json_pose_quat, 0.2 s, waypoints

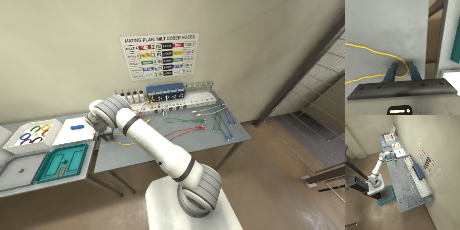R 560 436 15, 0 0 -100, 8 100 0, 34. Base. Head -17 47. Camera 0 127 747, 65 -20 -73, -29 -96 0
{"arm": {"position": [0.560, 0.436, 0.015], "rotation": [0.002, 0.039, 0.999, 0.001], "gripper": 0.034}, "base": [0.000, 0.000, 0.000], "head": [-0.299, 0.821]}

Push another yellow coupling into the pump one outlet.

{"head": [-0.298, 0.818]}
